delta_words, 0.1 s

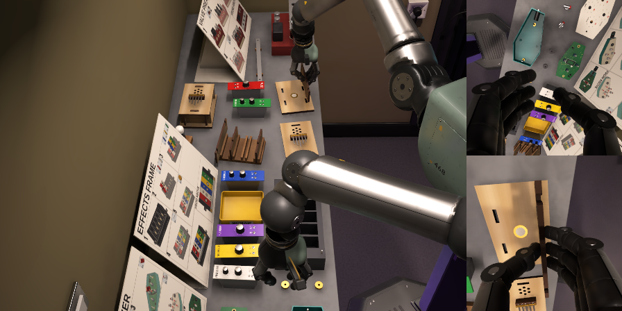R 182 1214 1448, 8 100 1, 99 -9 9, 0, tips 0 -11 144, 23 7 146, 0 7 146, -23 6 146. L 39 975 534, 0 100 0, -97 0 -25, 22, tips 0 21 145, 23 -19 147, 0 -19 147, -23 -19 147. Base. Camera 1304, -5 74 67, 100 6 0

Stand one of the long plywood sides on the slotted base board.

R down 11 tipright 1t500529483i500483491m500484492r500482491 L right 0 close 1t500500499i500500500m500500500r500500500 B500500500
